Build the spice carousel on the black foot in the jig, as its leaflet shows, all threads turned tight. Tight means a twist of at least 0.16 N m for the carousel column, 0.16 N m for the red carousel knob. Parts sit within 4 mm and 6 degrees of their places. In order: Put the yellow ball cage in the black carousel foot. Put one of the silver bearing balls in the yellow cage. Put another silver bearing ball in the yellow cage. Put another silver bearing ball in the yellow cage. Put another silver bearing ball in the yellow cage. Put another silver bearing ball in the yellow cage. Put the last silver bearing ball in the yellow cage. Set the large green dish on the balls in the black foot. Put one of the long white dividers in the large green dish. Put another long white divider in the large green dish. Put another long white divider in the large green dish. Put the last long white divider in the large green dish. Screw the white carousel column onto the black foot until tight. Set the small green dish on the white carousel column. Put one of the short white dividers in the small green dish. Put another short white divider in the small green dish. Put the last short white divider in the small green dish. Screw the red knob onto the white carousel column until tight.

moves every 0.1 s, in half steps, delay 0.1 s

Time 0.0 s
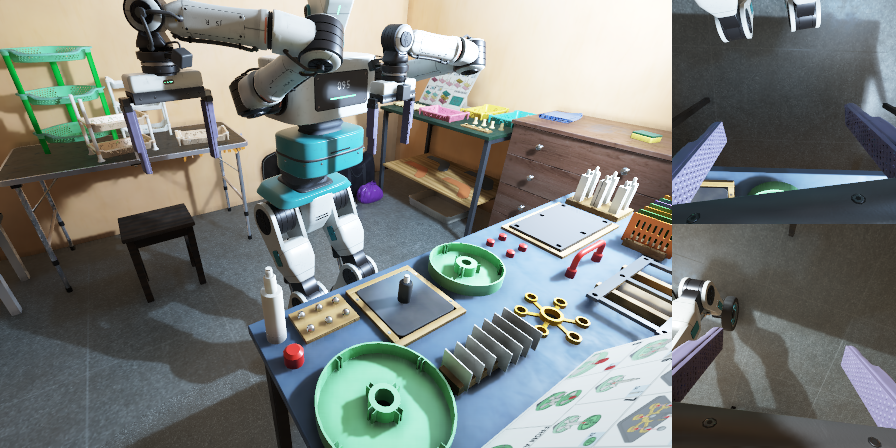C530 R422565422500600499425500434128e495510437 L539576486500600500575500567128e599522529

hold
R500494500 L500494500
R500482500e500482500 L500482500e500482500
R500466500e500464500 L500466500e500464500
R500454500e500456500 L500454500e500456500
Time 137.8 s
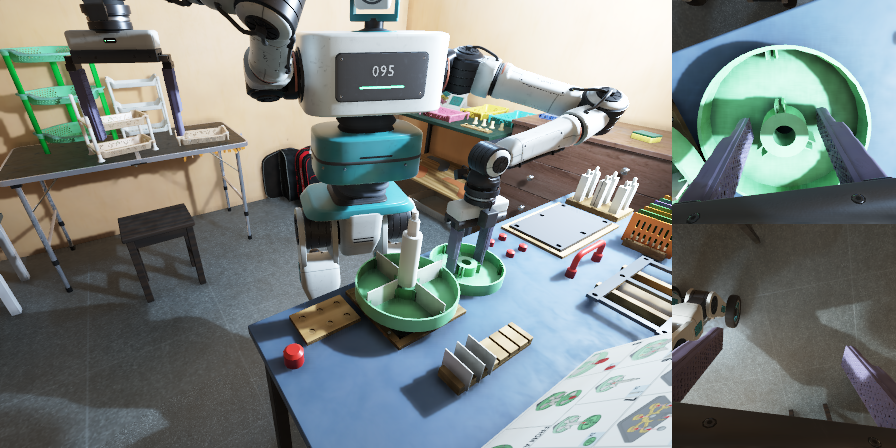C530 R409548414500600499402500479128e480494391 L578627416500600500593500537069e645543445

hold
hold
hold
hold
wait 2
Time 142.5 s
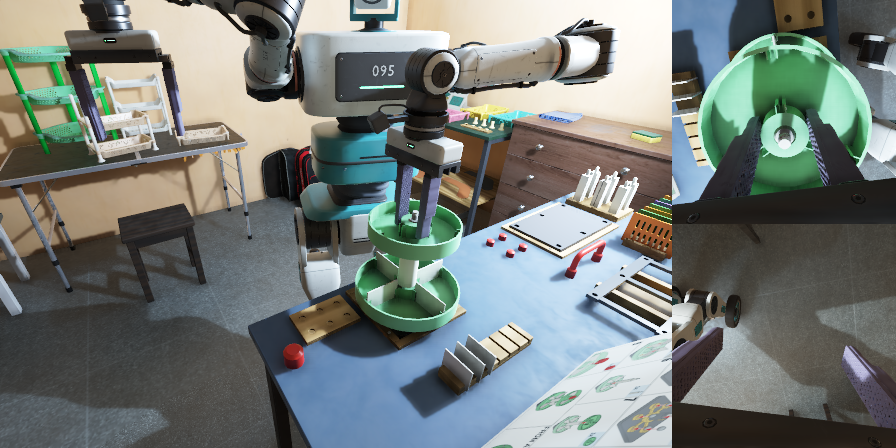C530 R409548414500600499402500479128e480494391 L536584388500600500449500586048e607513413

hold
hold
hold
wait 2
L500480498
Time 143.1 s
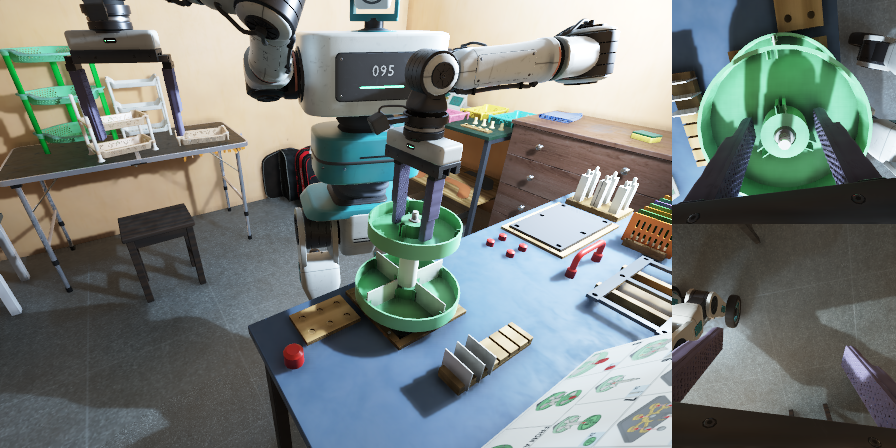C530 R409548414500600499402500479128e480494391 L536584388500600500449500586064e607513413

L500456498
L500432500
L500418502
L500428502
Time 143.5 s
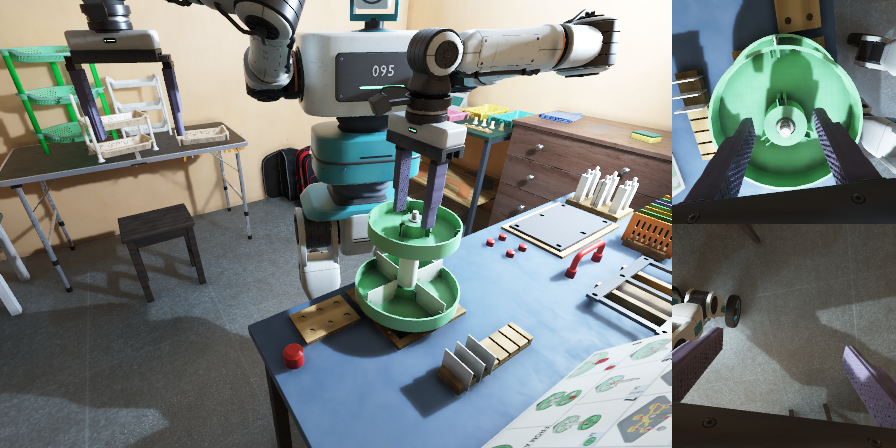C530 R409548414500600499402500479128e480494391 L537575387500600500449500586064e607509414

L500450500
L500474500
hold
hold
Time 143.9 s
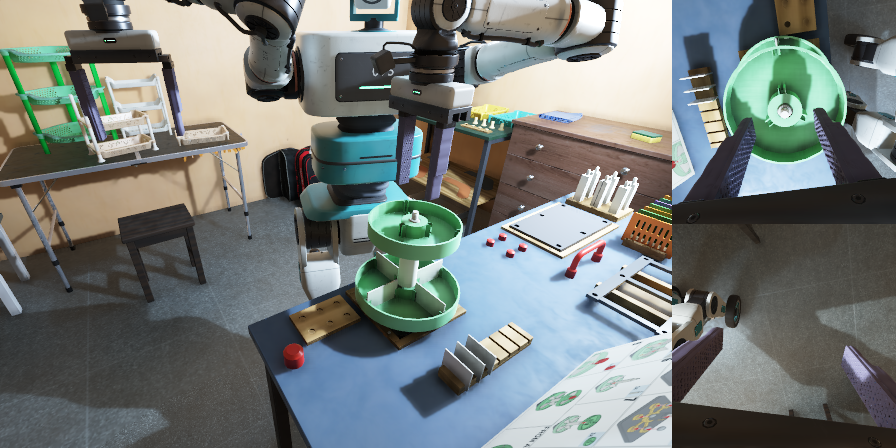C530 R409548414500600499402500479128e480494391 L537563388500600500448500586064e606503415

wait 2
B500500499
B500500491
B500500477
L498500500 B500500461
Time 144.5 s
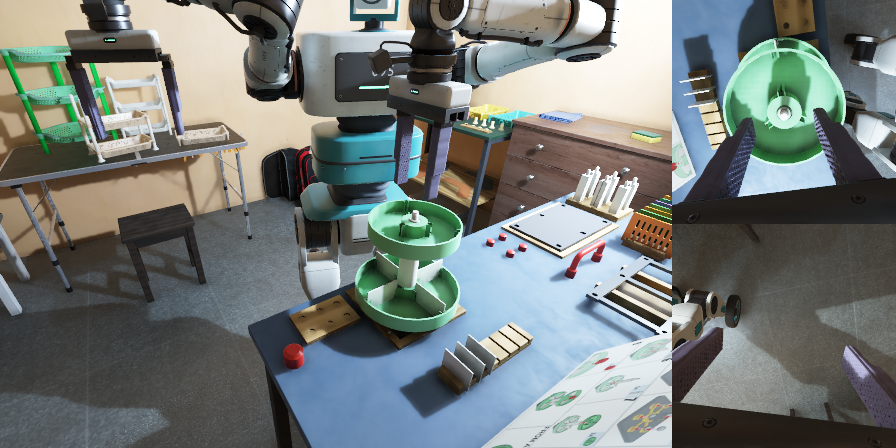C530 R408548416500600499402500481128e479494392 L535563387500600500450500587064e605503414

R498500502 B500500448
R498500502 L498500500 B500500439
R498500502 L498500500 B500500434
B500500432
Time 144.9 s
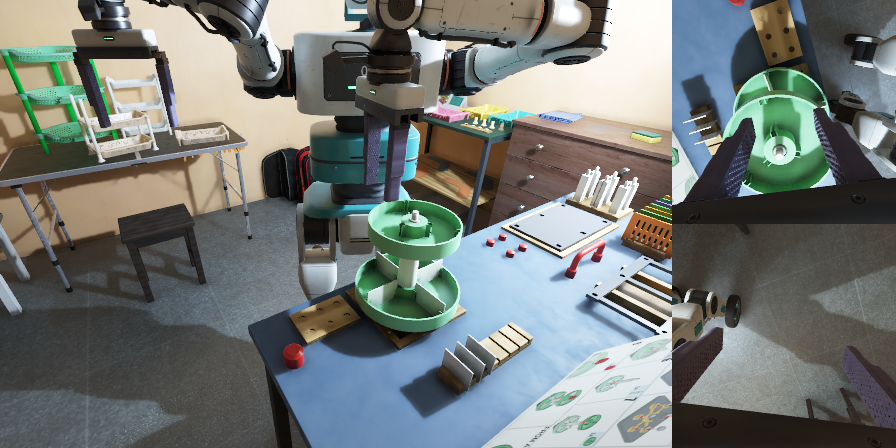C530 R398548436500600499400500498128e465493399 L518563386500600500465500594064e594503402

B500500435
B500500443
B500500454
B500500468
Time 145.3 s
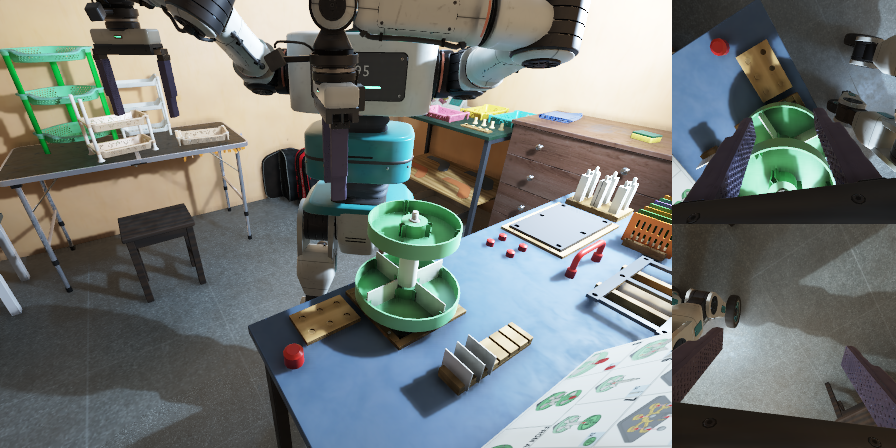C530 R391548459500600499401500517128e449493411 L499563388500600500484500599064e576503389

R502500498 L502500500 B500500483
R502500496 L504500498
hold
hold
